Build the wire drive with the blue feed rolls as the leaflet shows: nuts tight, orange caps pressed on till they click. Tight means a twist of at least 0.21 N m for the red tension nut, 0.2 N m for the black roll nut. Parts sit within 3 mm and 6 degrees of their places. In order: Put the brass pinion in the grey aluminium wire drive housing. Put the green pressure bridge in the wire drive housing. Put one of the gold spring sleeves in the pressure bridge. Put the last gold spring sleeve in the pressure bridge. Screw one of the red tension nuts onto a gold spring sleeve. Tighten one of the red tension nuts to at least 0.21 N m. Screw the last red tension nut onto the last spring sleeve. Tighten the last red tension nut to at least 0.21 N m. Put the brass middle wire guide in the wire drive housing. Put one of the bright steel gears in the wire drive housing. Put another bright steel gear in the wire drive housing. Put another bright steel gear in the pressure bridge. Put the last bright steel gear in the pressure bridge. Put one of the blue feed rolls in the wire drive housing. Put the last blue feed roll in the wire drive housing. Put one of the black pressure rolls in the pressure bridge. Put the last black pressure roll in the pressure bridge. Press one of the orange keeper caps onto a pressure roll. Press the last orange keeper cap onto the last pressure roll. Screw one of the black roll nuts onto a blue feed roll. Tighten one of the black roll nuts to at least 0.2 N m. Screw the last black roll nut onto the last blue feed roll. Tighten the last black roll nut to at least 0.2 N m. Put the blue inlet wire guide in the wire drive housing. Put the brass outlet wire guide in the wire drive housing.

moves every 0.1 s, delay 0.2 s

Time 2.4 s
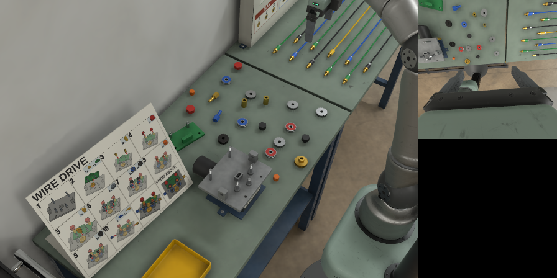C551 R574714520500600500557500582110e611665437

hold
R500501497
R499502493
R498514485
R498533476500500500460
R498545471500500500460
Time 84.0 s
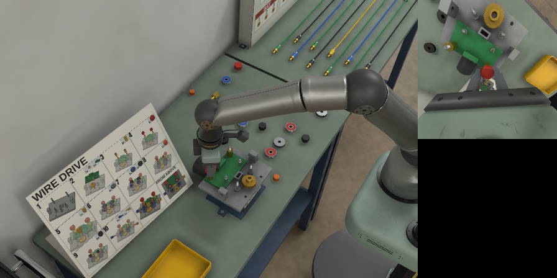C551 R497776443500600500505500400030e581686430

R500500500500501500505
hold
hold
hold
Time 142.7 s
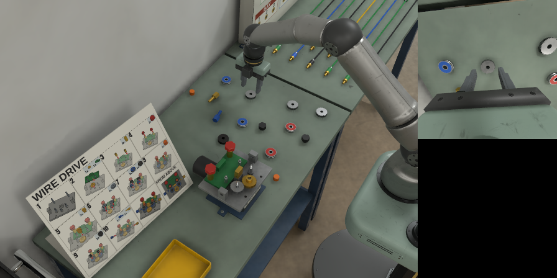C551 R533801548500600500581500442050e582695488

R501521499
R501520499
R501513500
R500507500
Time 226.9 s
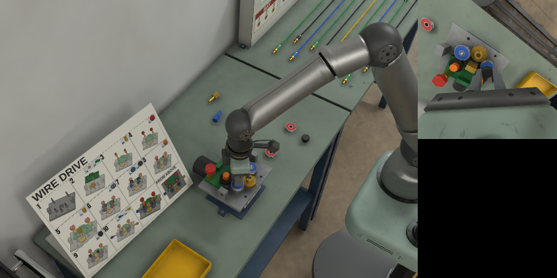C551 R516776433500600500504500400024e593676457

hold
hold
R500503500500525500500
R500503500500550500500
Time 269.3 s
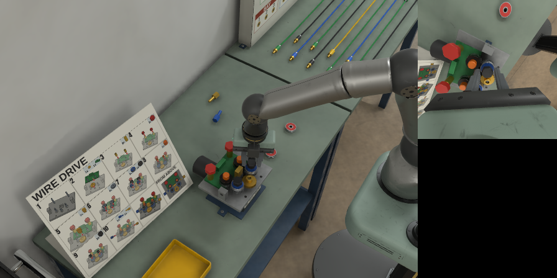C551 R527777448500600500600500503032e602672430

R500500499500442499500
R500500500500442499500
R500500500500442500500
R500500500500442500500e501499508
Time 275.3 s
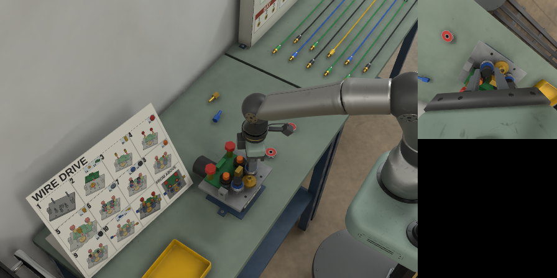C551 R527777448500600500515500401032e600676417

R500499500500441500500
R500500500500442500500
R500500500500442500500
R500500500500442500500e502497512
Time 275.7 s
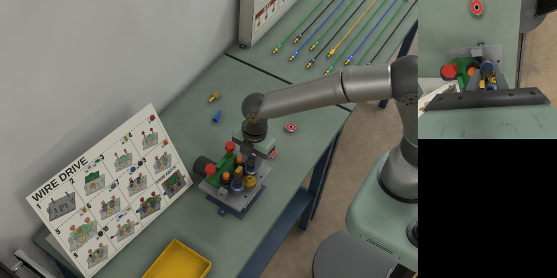C551 R527777448500600500586500449032e601673426

R500500500500442500500
R500500500500442500500
R500499501500442500500
R500500500500442500500
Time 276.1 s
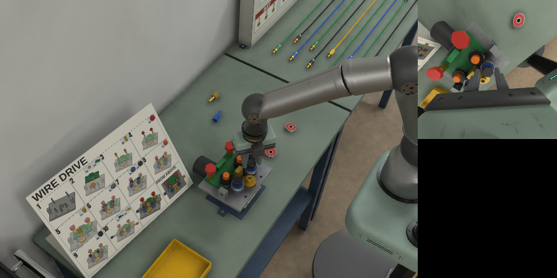C551 R527777448500600500593500536032e602671432

R500500500500442500500
R500500500500442500500e500499508
R500500500500442500500
R500500499500441499500
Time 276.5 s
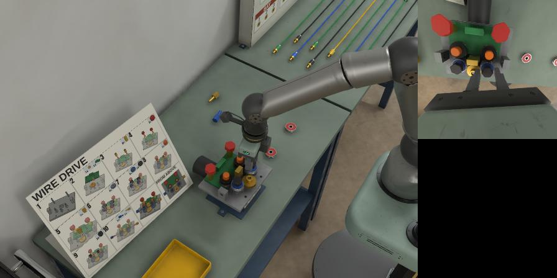C551 R527777448500600500531500595032e603670437

R501500501500441500500
R500500500500442500500
R500500500500442500500
R500500500500442500500
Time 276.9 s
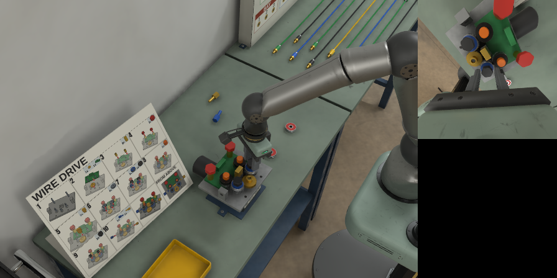C551 R527777448500600500444500583032e603670442

R500500500500442500500e500500505
R500500500500442500500
R500500500500442500500
R500500501500442500500
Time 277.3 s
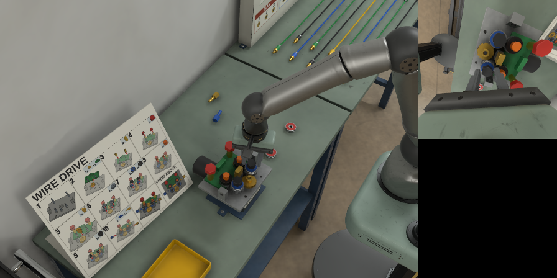C551 R527777448500600500400500508032e603670445

R500500500500442500500
R500500500500441500500
R500500500500442500500
R500500500500444500468
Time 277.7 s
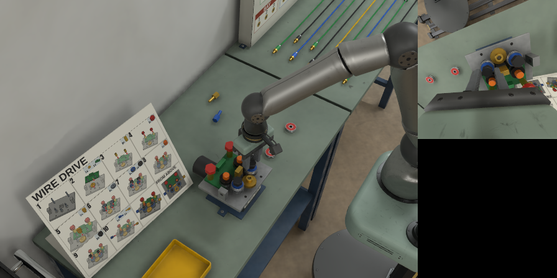C551 R527777448500600500431500427032e603670449

R500500500500462500500
R500500500500485500500
hold
R500500500500502500500
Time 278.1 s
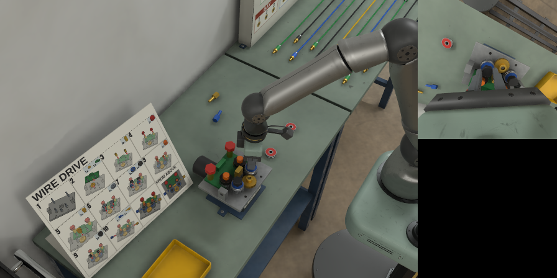C551 R526777448500600500492500400024e603670453

R500500500500521500500e501499493
R500500500500544500500
R500500500500556500500
R500500500500558500500
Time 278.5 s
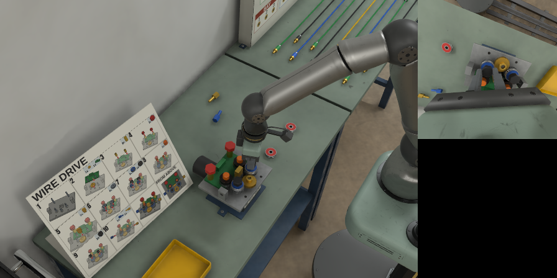C551 R527777448500600500470500405024e603670452

R500500500500558500500
R500500500500558500500
R500500500500558500500
R500500500500558500500
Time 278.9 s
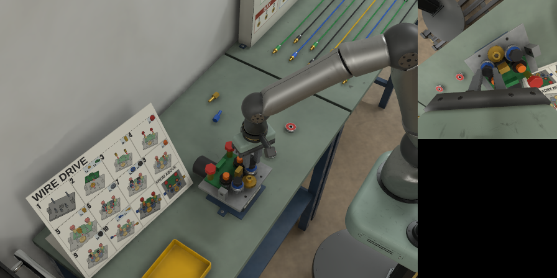C551 R527777448500600500407500463024e603670448

R500500500500559500500e500500488
R500500500500559500500
R500500500500558500500
R500500500500558500500
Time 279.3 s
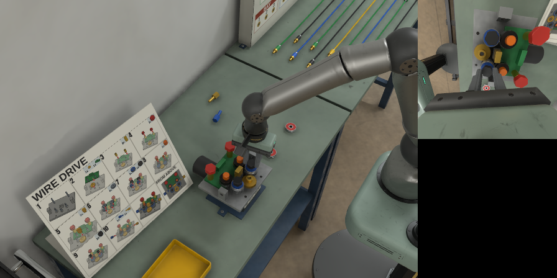C551 R527777448500600500408500540024e603670444

R499500500500558500500
R499500500500558500500
R499500500500558500500
R499500500500558500500e499502487
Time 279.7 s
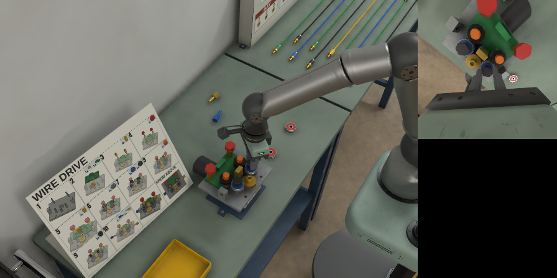C551 R527777448500600500485500599024e603670440

R499500500500559500500
R499500500500559500500
R499500500500558500500
R500500501501558500500
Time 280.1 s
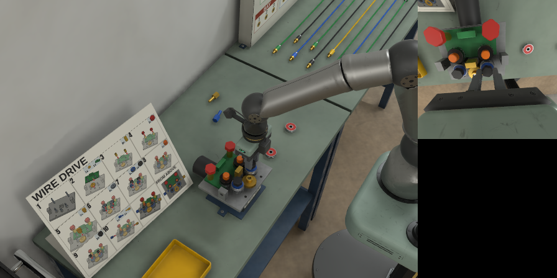C551 R527777448500600500568500573024e602670435

R500500501501558500500
R500500501500558500500e499504484
R500500501500559500500
R500500500501558500500
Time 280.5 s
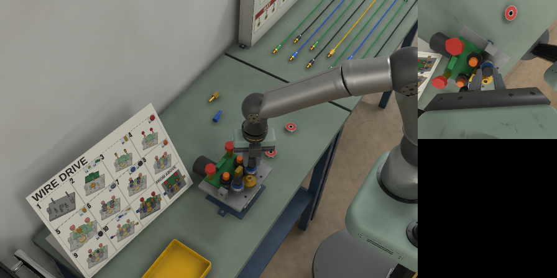C551 R527777448500600500600500493024e602671431

R500500500501558500500
R500500500500559500500
R500500500500558500500
R500500500500556500500e497509478
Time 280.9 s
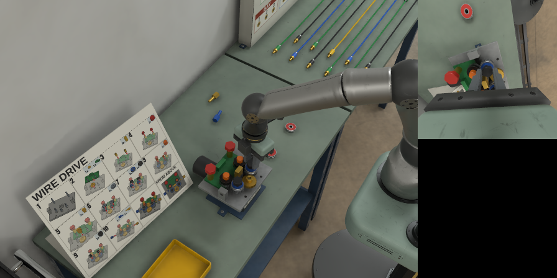C551 R527777448500600500557500418024e601673423

R500500500500538500500
R500500500500515500500
hold
hold
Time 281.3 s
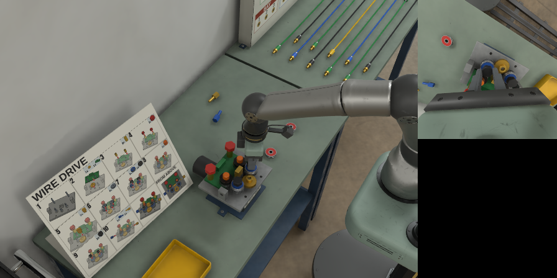C551 R527777448500600500493500400024e600677416

R500500500500500500510
R500500500500500500508
hold
hold
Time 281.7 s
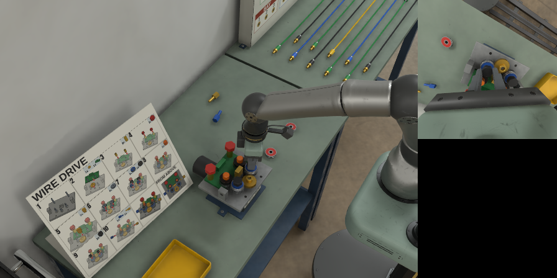C551 R526777448500600500492500400034e600677415

R500500500500490500500
R500500500500468500500
R500500501501449500500
R500500500500442500500
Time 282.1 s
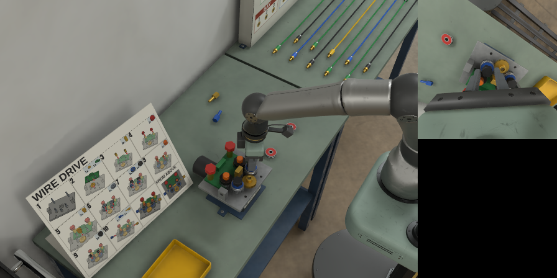C551 R526777448500600500505500400032e600676416

R501500499500442500500
R500499500500442500500
R500499500500442500500
R500500501500442500500
